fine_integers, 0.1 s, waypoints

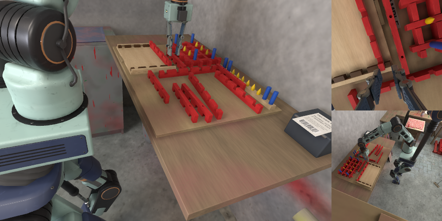R 478 344 963, 1 -1 -100, 100 -4 1, 24. Base. Camera 101 -431 1273, 35 73 -59, 93 -37 10
47784,34431,96262,22510,21720,15,2422,0,0,0

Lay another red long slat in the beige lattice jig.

48885,25458,95298,22057,22088,-116,2344,3,17,2
